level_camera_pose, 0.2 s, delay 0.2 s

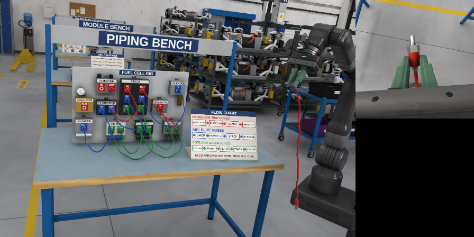R 446 173 1136, -45 83 -33, -59 0 81, 15. Base. Camera 753, 3 30 95, 99 -11 0
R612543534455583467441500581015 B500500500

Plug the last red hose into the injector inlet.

R613543535455583467441500581000 B506516492
